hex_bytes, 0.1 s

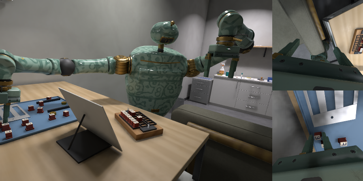R -476 270 498, -10 99 -10, 66 15 74, 28. L 359 69 645, 0 100 0, -98 0 -19, 110. Base. Camera 301, 2 24 97, 100 -6 0

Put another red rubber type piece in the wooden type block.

803804800800800800E29800800800800800800000800800800
